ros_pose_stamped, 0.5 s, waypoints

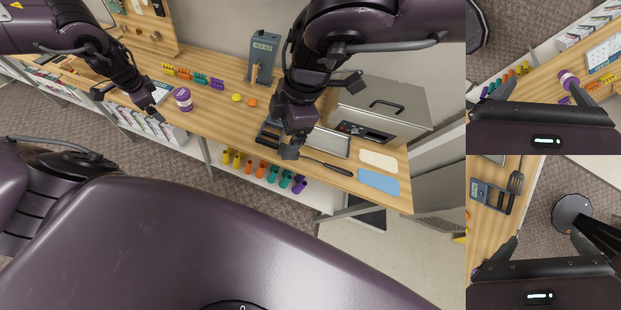R 376 17 319, 0 0 -100, -87 -49 0, 110. L 381 453 240, 28 12 -95, 54 80 26, 110. Camera 114 30 633, 44 20 -87, 41 -91 0
right_pose: {position: {x: 0.3760, y: 0.0166, z: 0.3188}, orientation: {x: 0.862, y: -0.507, z: 0.000, w: 0.001}}
right_gripper: {position: 0.1100}
left_pose: {position: {x: 0.3808, y: 0.4534, z: 0.2399}, orientation: {x: 0.300, y: 0.942, z: 0.100, w: 0.115}}
left_gripper: {position: 0.1100}

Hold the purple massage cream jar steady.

right_pose: {position: {x: 0.3756, y: 0.0165, z: 0.3187}, orientation: {x: 0.520, y: -0.854, z: 0.002, w: -0.001}}
left_pose: {position: {x: 0.4234, y: 0.4637, z: 0.1831}, orientation: {x: 0.561, y: 0.766, z: 0.269, w: 0.161}}
